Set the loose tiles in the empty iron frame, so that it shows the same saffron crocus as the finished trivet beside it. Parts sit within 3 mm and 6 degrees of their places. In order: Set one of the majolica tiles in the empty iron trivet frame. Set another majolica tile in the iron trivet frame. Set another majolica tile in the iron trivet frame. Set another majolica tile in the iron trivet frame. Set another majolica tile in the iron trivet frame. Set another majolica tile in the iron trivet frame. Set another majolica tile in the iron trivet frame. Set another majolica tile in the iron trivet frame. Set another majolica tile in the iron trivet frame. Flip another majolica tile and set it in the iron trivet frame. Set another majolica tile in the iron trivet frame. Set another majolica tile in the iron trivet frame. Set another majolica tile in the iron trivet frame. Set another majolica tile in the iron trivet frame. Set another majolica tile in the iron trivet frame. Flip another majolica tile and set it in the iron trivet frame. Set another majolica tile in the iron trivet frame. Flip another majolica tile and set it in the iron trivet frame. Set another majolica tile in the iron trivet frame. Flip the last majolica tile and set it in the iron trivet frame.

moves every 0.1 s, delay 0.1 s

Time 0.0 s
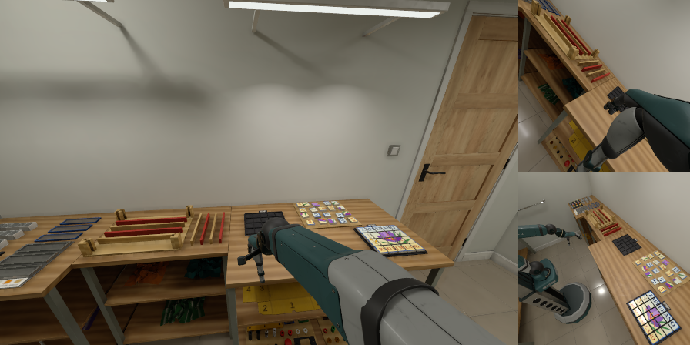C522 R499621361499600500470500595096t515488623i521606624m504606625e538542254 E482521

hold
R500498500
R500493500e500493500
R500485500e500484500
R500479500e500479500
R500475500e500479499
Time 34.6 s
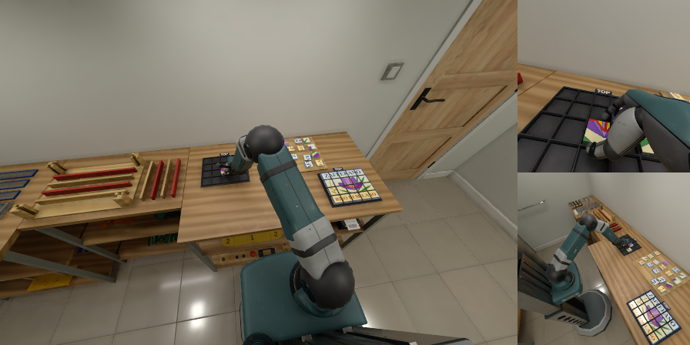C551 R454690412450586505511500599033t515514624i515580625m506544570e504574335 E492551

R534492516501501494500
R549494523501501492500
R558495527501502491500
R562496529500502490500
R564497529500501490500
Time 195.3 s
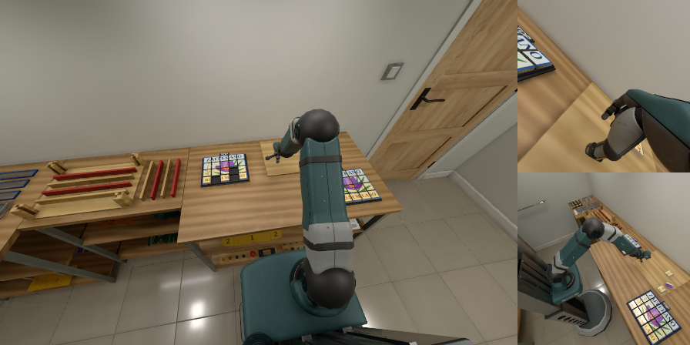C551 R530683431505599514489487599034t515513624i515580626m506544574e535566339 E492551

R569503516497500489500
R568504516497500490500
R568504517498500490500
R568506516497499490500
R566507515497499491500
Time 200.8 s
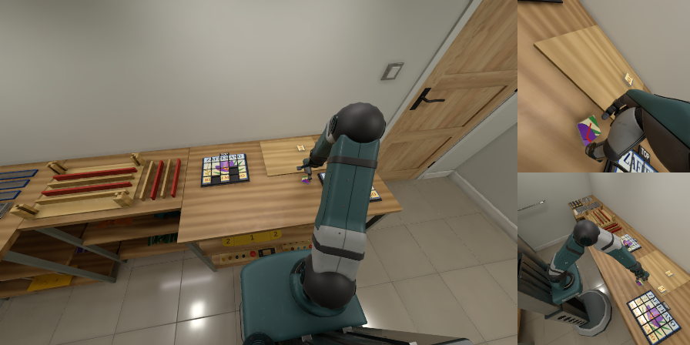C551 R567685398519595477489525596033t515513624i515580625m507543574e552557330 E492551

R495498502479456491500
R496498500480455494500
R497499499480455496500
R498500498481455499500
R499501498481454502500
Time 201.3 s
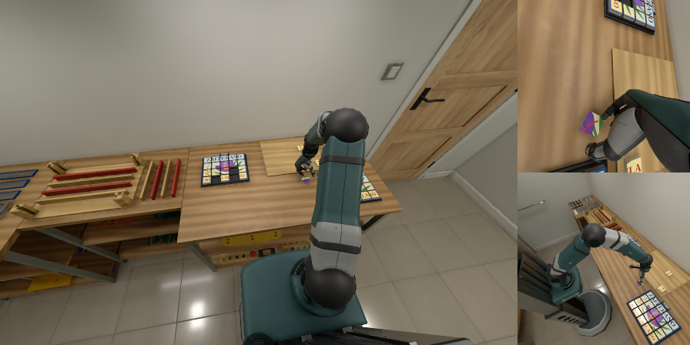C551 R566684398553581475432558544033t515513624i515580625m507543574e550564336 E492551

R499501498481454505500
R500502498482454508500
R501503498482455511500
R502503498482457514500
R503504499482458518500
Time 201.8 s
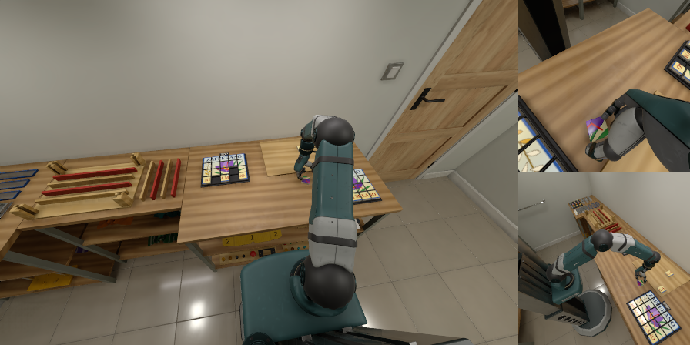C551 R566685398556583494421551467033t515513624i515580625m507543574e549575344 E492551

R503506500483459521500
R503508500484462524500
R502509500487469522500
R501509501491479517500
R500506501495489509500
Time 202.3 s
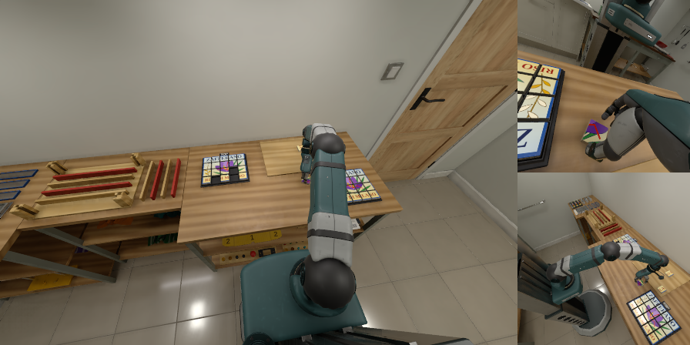C551 R567689398522597497455507411033t515513624i515580625m507543574e552592350 E492551

hold
hold
R500499500500500500500
hold
R500500500
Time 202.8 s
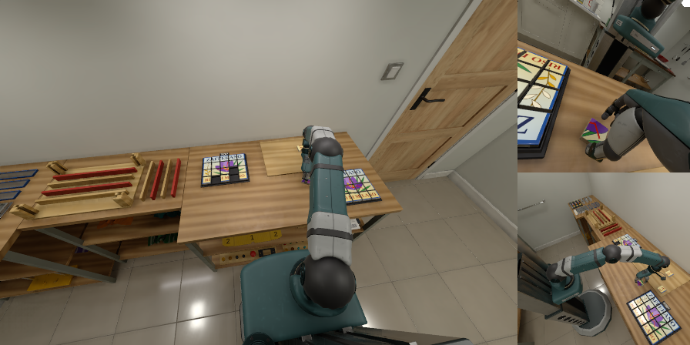C551 R567690398514599494464500407033t515513624i515580625m507543574e553597351 E492551

R499501499
R499506500501499501500
R499510500501498501500
R500509500t500505500i500496500
R500505500
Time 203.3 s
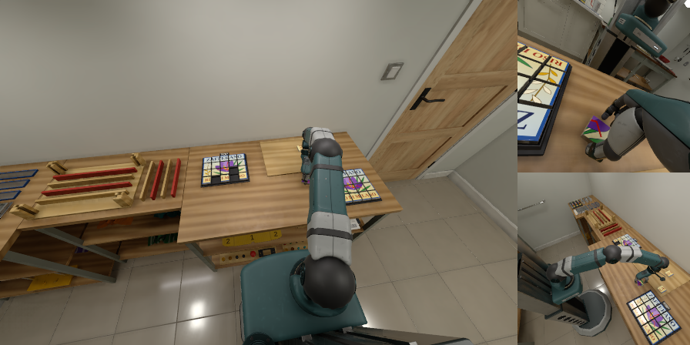C551 R566693398513599495466500406033t515513624i515580625m507543574e553598352 E492551

R500502500t500512500i500488500
R500501500t500511500i500488500
Rt500501500i500497500
Rt500503499i501497499m500500499
Rt500507498i501493498m500500497
R500499500t501510498i501490498
R500488500m500500497
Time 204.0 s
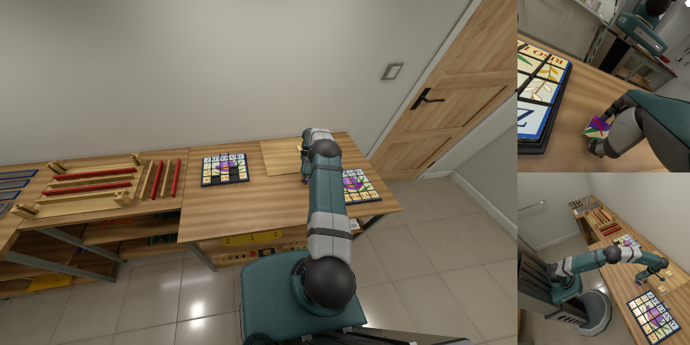C551 R566694398513599495466500406025t515519624i515574625m507543573e553599352 E492551

R498478500501501499500t501511498i501489498m500500497
R485478501505506492500m500500497
R468485503510514484500m500500497
R452490505515523478500
R444492506519530477500m500500497
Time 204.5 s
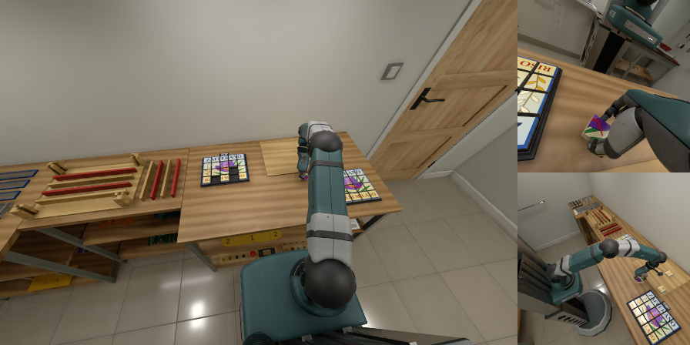C551 R560686399525597501457512410024t515520624i515574625m507543568e547588349 E492551

R443493507522534481500
R445494508524536486500m500500497
R447496508524538491500
R449497509523540496500
R450497510522541501500m500501499
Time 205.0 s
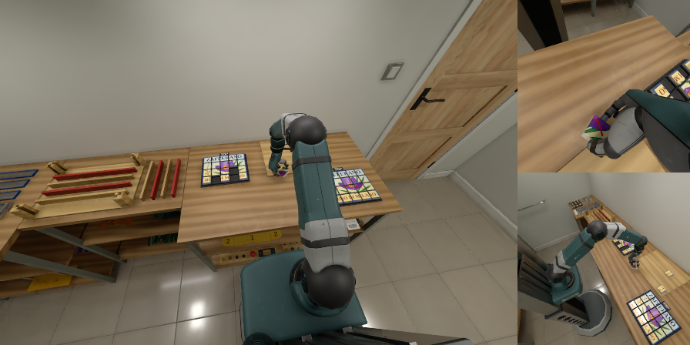C551 R531682403558581508426557463024t515520624i515574625m507544564e530572342 E492551

R450498510521541505500
R450498509520540510500
R451499509519540514500
R452499508517539517500
R453500507515538521500
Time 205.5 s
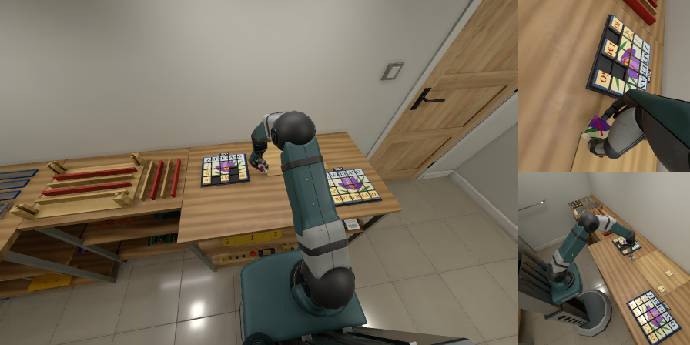C551 R504681408550587496423546543024t515520624i515574625m507544563e520565336 E492551

R454501507514537524500
R455503507512535527500
R456505506510533530500
R459507505509530531500
R467508504506523527500
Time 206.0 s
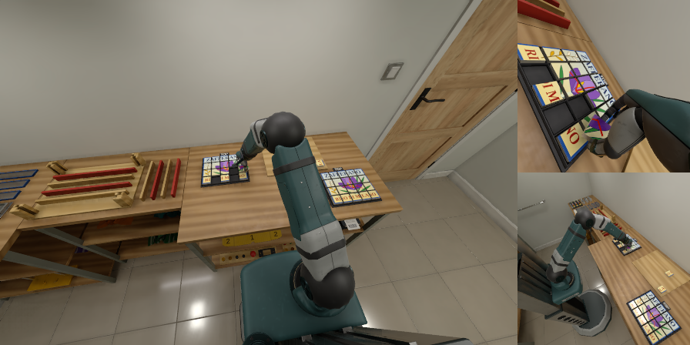C551 R478683412504600498459503591024t515520624i515574625m507544563e514564333 E492551

R477508503504516521500
R487506502502509512500
hold
hold
hold
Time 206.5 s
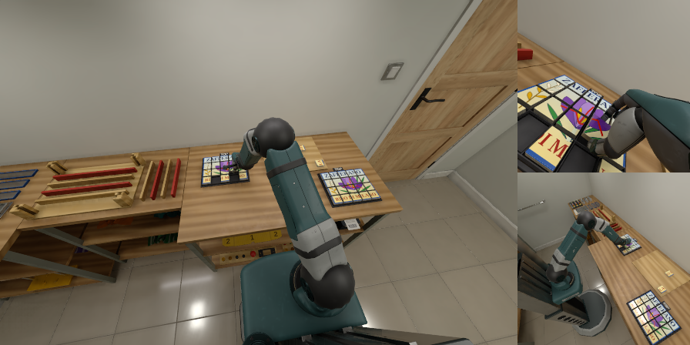C551 R466686413473596508486488598024t515520624i515574625m507544563e510568334 E492551

R500504500
R500508501
R500509501
R501508500t500508499i501492499
R501504500t500503500i500497500
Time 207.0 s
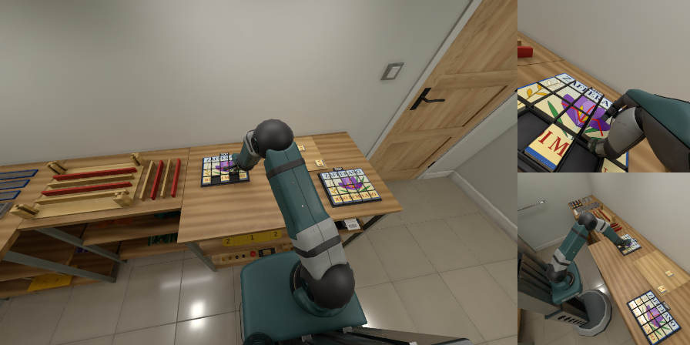C551 R466688414474596508486488598024t515520624i515574625m507544563e509570335 E492551

R500501500t500499500i500501500
R500500500t500497500i500503500
Rt500496500i500504500
hold
Rm500499505
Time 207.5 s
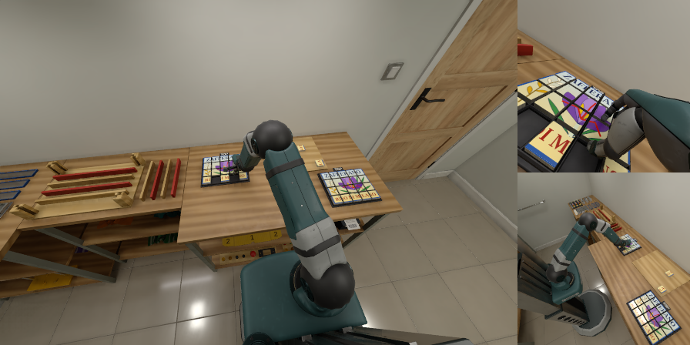C551 R466690414474596508486488598029t515517624i515577625m507544563e509571336 E492551

Rm500500506
Rt500498500i500502500m500500506
R500496500t500498500m500500506
R503493500m500499505
R516490502501500498500
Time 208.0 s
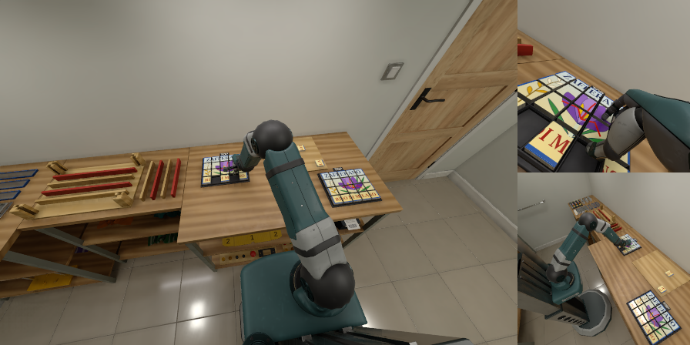C551 R466689414474596508486488598033t515514624i515580626m507544570e509571335 E492551

R532490503502500495500
R548491504503500492500
R558491506503500490500
R562493507503500489500
R563495507502500489500
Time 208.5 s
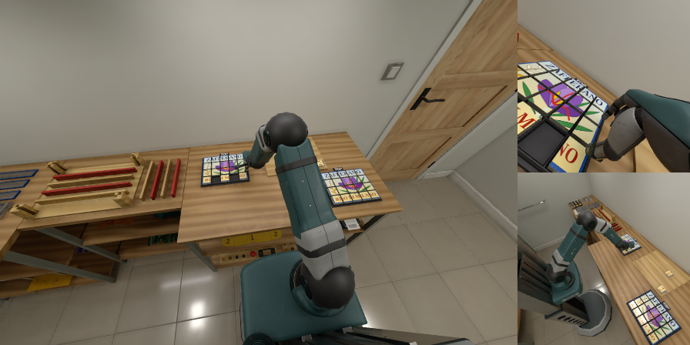C551 R485684416484598512484486598033t515513624i515580625m507543574e518565334 E492551

R564496507502500489500
R565497507502501489500
R565498507501501489500
R565499507500500488500
R565500507500500488500
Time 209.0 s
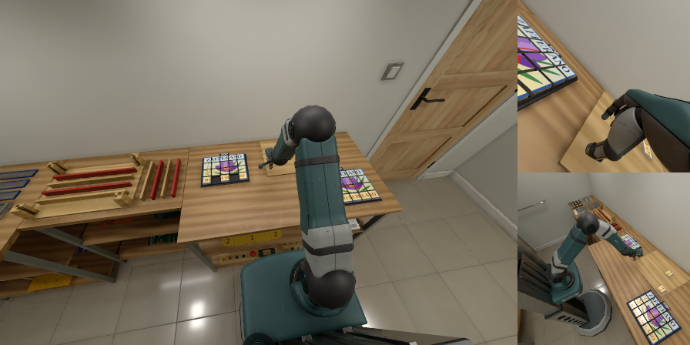C551 R519682419504599515482486597033t515513624i515580625m507543574e532561335 E492551

R565501508500500489500
R565502507499500489500
R565503507499500489500
R566504507499500489500
R565506507498500489500
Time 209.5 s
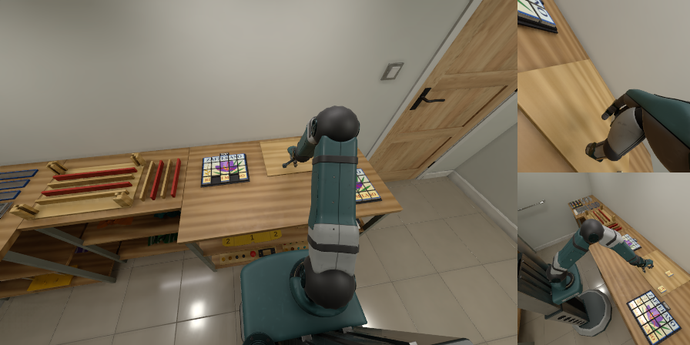C551 R554683423524596514479491597033t515513624i515580625m507543574e546563336 E492551

R564507507498499489500
R561508506498499490500
R550508505498499492500
R536508503498499494500
R520505501
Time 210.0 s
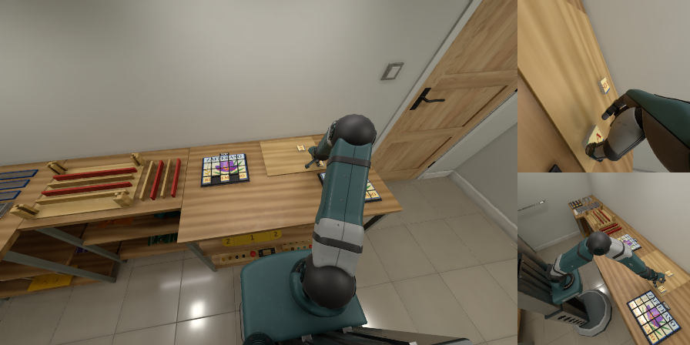C551 R585687426541591511477499597033t515513624i515580625m507543574e558570339 E492551

hold
hold
hold
R500506500
R500511500t500501500i500499500
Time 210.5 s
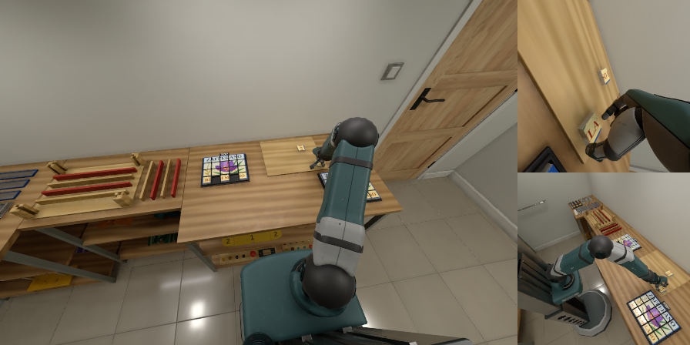C551 R591688426543590510477500597033t515513624i515580625m507543574e561572339 E492551

R500510501t501505500i501495500
R500505501t500505500i500495500
R500502499500500500500t500512500i500488500
Rt500511500i500488500
R500500500t500499500i500498500
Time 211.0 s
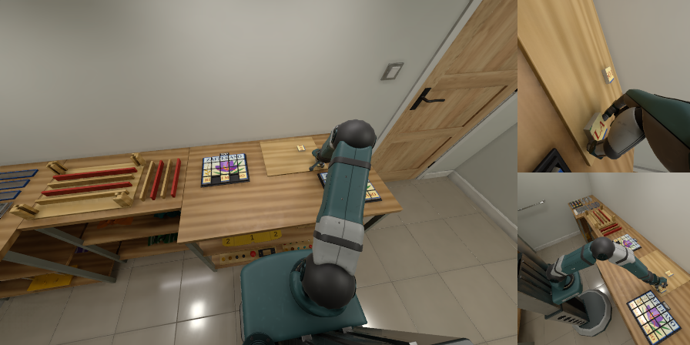C551 R591692426543589510477500597025t515519624i515575626m507543574e561574341 E492551

Rt500503499i501495499
Rt501508498i502491497m500500497
R500500500500502502500t501511498i501490498
R502499501499511510500i501491498m500500497
R504499502498521519500t501512498i501489498m500500497
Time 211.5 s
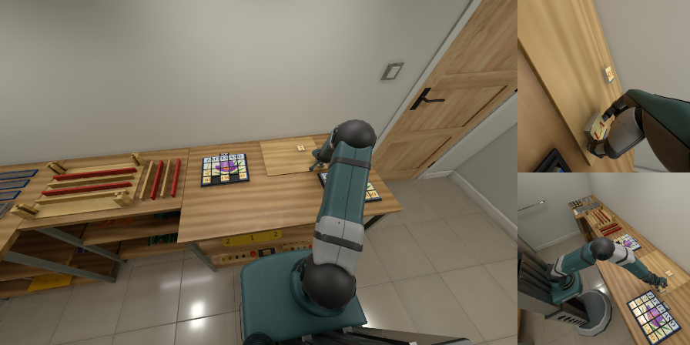C551 R591692426543590510478500598024t515519624i515573625m507543571e561574341 E492551

R504499502499527523500m500500497
R504499501501529523500m500500497
R504499500504530522500
R504500499506531522500m500500497
R504500498508531521500
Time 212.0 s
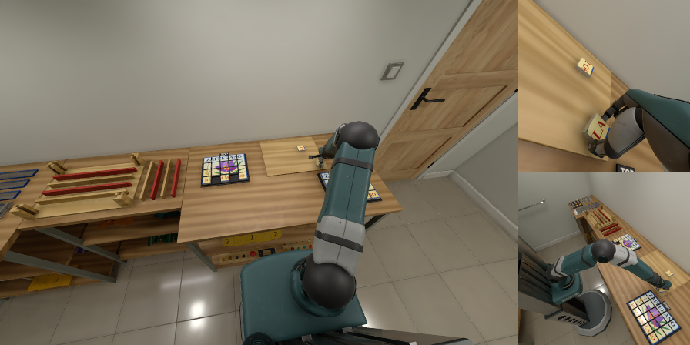C551 R591692427506600499525499597024t514519624i515573625m507543567e564576340 E492551

R504500497511531520500
R503501496514530519500t502512498m500501498
R502502496517529519500
R501502495519526518500
R501503495520522516500t502509499i501491499
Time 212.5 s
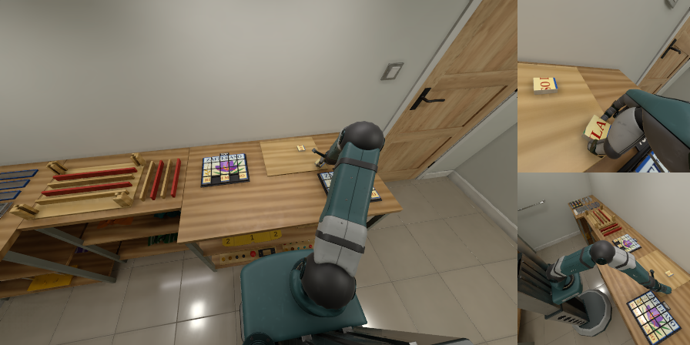C551 R592691426475593527573499568024t515519624i515573625m507544564e566575339 E492551

R501502497513513510500t500503500i500497500
R501501499505505504500t500499500i500501500m500500501
Rt499497500i500503500
R500500500t499495500i500505500
Rt500496500
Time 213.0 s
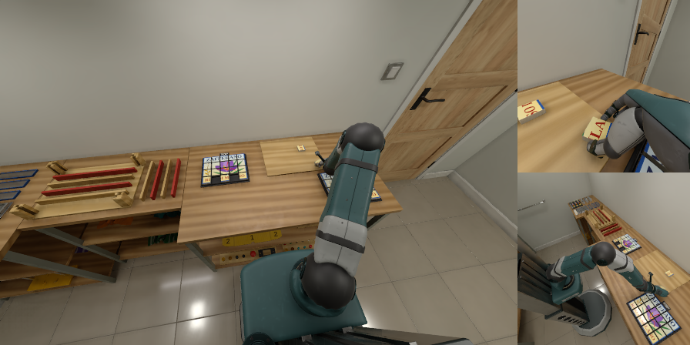C551 R592692426470581550586500551027t515517624i515575626m507544564e567576339 E492551

Rt500498500m500499503
Rm500499506
R500498500t500499500i500502500m500500506
R500492500m500500506
R500487500499498498500i500501500
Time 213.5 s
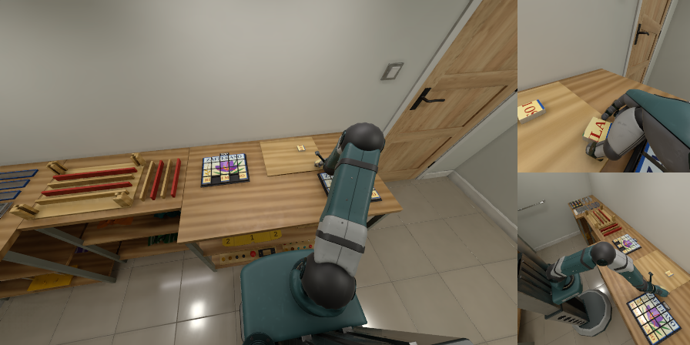C551 R592691426470581550586500551032t515514624i515579626m507543570e567576339 E492551

R499486501497491491500
R498489502494483482500m500500501
R497491503490475474500
R496493503488470469500
R496495503489469467500
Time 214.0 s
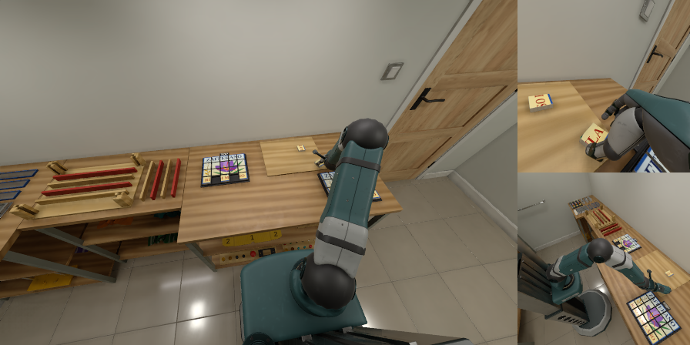C551 R592686426481591536570487570033t515513625i515580626m507543574e565571337 E492551

R495497502489468467500m500500501
R495500501488468467500
R494502501489468467500
R494505501490468466500
R495507500490469467500
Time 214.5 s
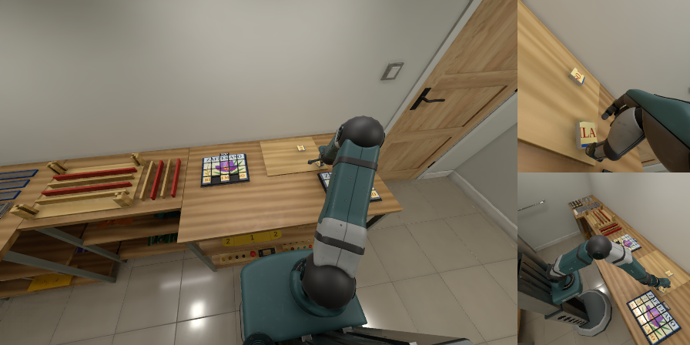C551 R591685426526595517507480598033t515513625i515580626m507543574e562570338 E492551

R496508499492475473500
R497507499494482481500
R499505499496490489500
R500502500
hold
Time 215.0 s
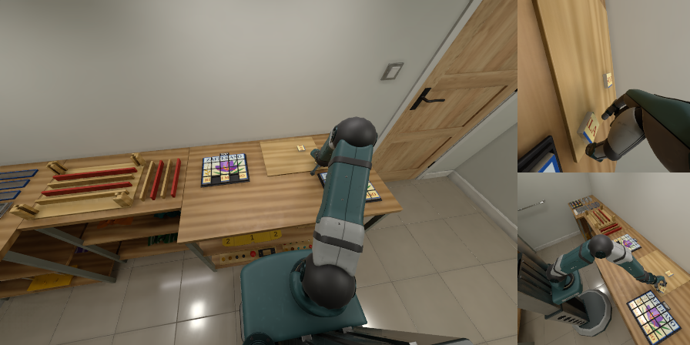C551 R591688426556580522463500593033t515513625i515580626m507543574e560572339 E492551

hold
R499506499502497496500
R499512499504495493500t500501500
R499511499503496495500t501505500i501496500m500500499
R499506500i500495500m500501500
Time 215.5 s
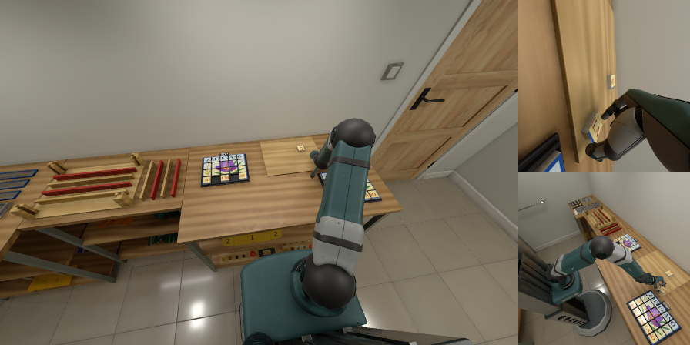C551 R590690426559576527459500591033t515513625i515580626m507543574e560574341 E492551

Rt500512500i500488500
R500500500500500500500t500511500i500488500
Rt500500499i500498500
Rt501503499i501495499m500500499
Rt501508498i502491497m500500497
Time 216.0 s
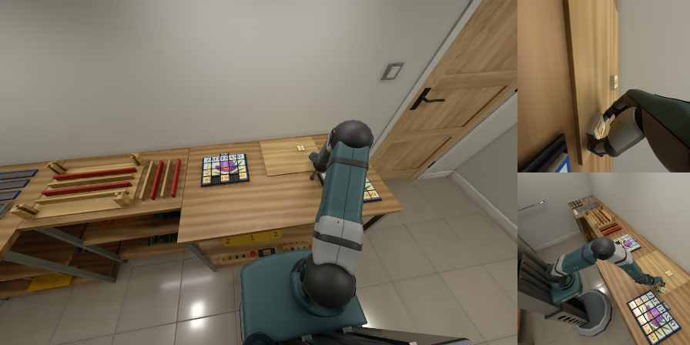C551 R590692426560575528458500591025t515519625i515575626m507544574e560575341 E492551

R500500501499501502500t500511498i501490497
R502499502496508511500m500500497
R503497503493516521500t500512498i500489498m500500497
R504497503492522526500m500500497
R504497503494526526500m500500497
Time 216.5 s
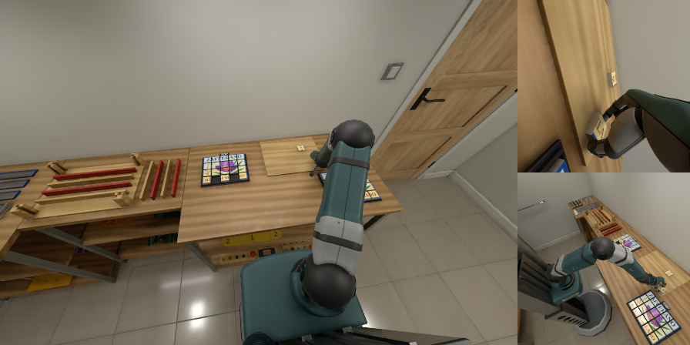C551 R591692427551585517469499595025t515519624i515574625m507544570e561575341 E492551

R504498502497528526500
R503499501500529524500t502511498m500500497
R504500500503530523500
R504500500505531522500m500500497
R504500499507531521500
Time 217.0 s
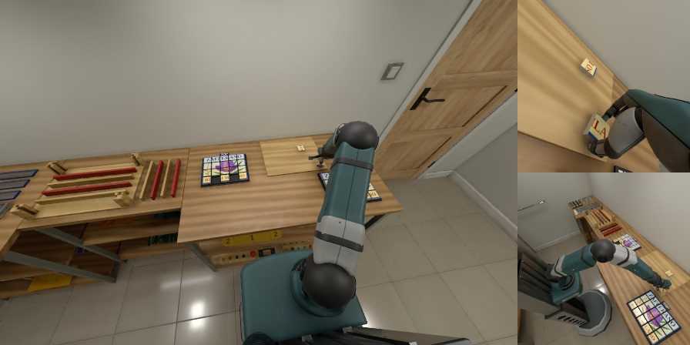C551 R591691427510600498520499598024t515520624i514574625m507544566e564575340 E492551

R503500498510531520500m500501498
R503501496513530519500
R503501496515529519500
R502502496518527518500
R501501496518523516500
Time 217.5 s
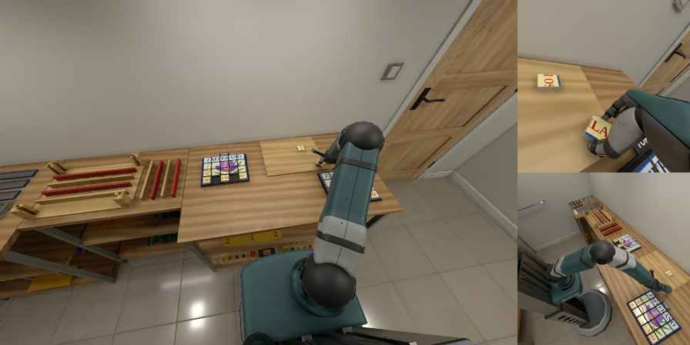C551 R591691426477595523570500572025t515520624i514574625m507545563e566575339 E492551

R501495497512514510500
R498488498
R484486497501497499500
R467488494499493498500
R451489491499490497500
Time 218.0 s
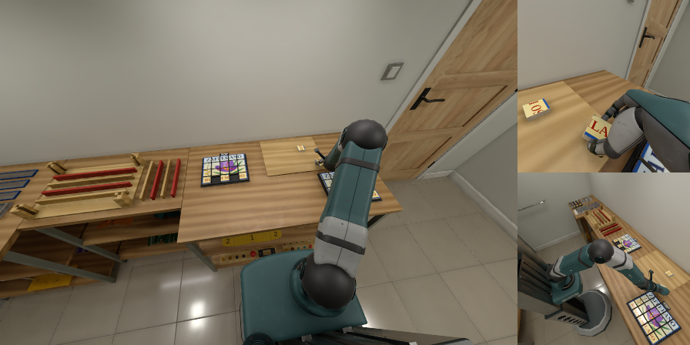C551 R589687425470585544583499556025t515520624i514574625m507545563e565572338 E492551

R441490489499487497500t499511498i502488498m500500499
R437492488499486496500
R435494488499485496500
R434496488499485496500
R433496488499484497500
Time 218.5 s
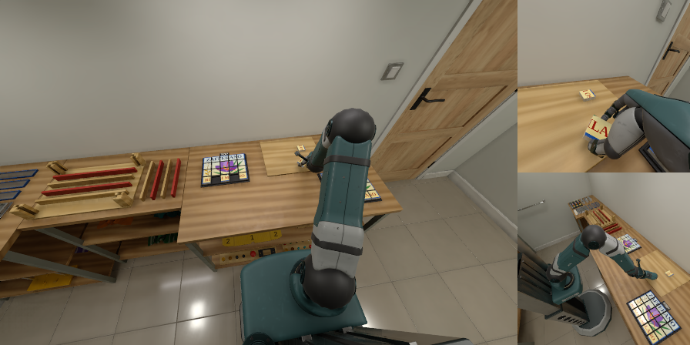C551 R560683419467587536568496574025t514520624i515574625m507545563e552563335 E492551

R433497488499484497500
R434498488500484497500
R433499488500483496500
R432499488500483496500
R433500487500483497500t502511498
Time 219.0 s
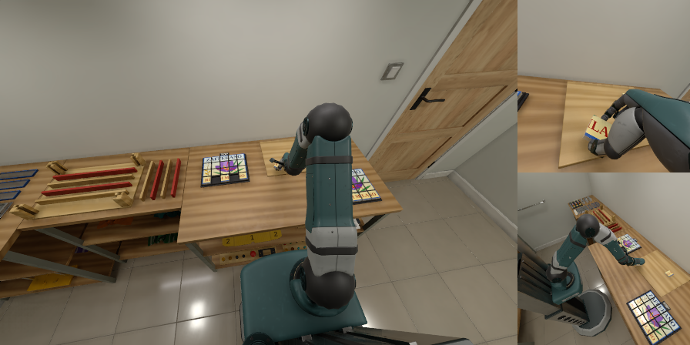C551 R525682413464590525543492590025t514520624i515574625m507545563e536559333 E492551

R433502487500483497500
R433503487500483497500
R434504487501484497500
R434505487501484497500
R437506488501484497500
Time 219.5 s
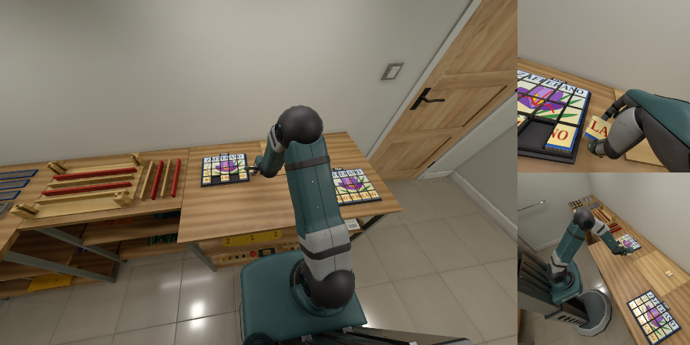C551 R491683406465592514513490599025t515519624i515573625m507545563e521560331 E492551

R448507490501487498500
R462507492501491499500
R479504495
hold
hold
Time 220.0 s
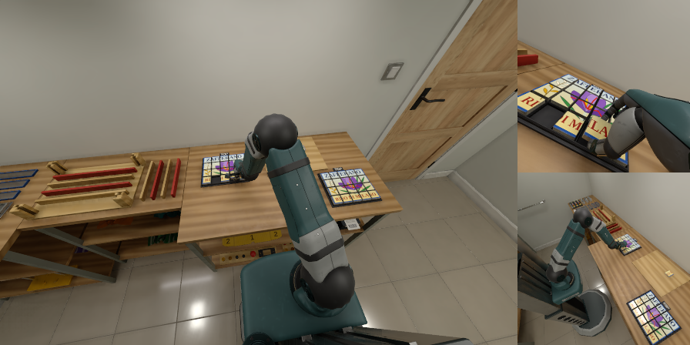C551 R468686401466594509492488599025t515519624i515573625m507545563e510564331 E492551

hold
R499504500500499499500
R499508500
R500508500500499499500
R500507500t500508499i501492499
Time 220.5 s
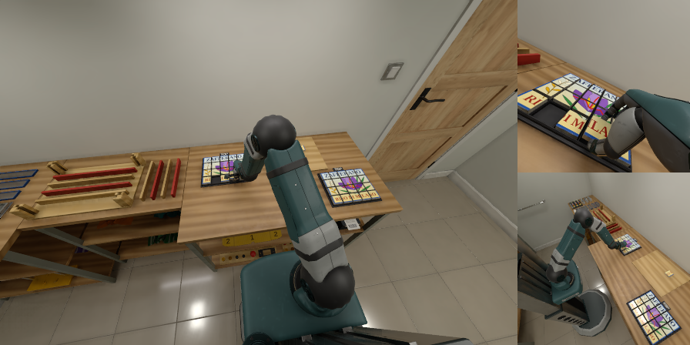C551 R468688401467594508491488599025t515519624i515573625m507545563e509565332 E492551

Rt500503500i500497500
R500501500t500499500i500501500
Rt500497500i500503500
R501500500t500497500i500503500
hold
